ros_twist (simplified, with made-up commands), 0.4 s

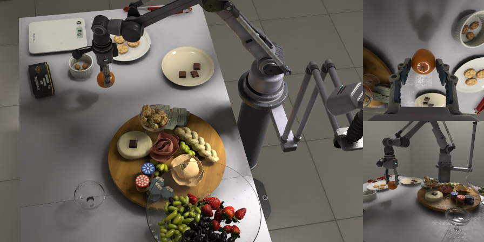R 518 -157 862, 1 1 -100, 9 -100 -1, 58. Camera 538 1040 2256, -14 -56 -81, -98 18 5

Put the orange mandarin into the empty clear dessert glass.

twist: {linear: {x: 0.008, y: 0.039, z: 0.047}, angular: {x: 0.00, y: 0.00, z: 0.00}}
gripper: {position: 0.056}
